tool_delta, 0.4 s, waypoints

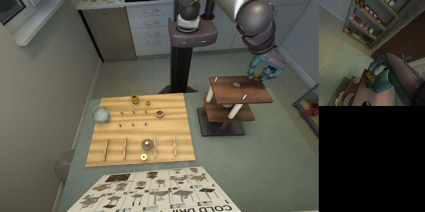R 344 387 397, 0 100 0, 100 0 -5, 27, tips 15 25 124, 24 68 125, 6 68 126, -10 41 66, -21 40 59. Base. Camera 662, -4 82 58, 100 5 0

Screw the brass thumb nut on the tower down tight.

R500500500500500500494t500501500i500493500m500500499l500500500 B500500500
